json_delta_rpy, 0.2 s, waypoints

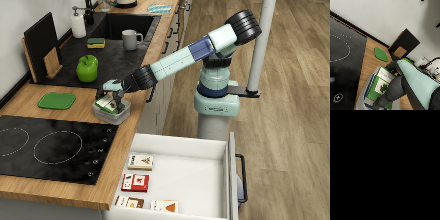R 441 365 238, 29 -7 -95, 89 -36 29, 95, tips 15 -12 123, 21 99 125, 4 99 125, -12 99 121, -28 93 108. Camera 67 1335 975, 12 -79 -60, -99 -14 -1

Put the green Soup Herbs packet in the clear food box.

{"arm": {"position": {"x": -0.2, "y": 0.1, "z": -5.4}, "grip": 0.84, "thumb": {"thumb_x": -1.3, "thumb_y": 19.4, "thumb_z": 4.1}, "index": {"index_x": 0.0, "index_y": -7.9, "index_z": 1.5}, "middle": {"middle_x": 0.2, "middle_y": -9.2, "middle_z": 0.3}, "ring": {"ring_x": 0.5, "ring_y": -2.9, "ring_z": 0.3}, "little": {"little_x": 0.0, "little_y": 0.4, "little_z": 0.2}}}
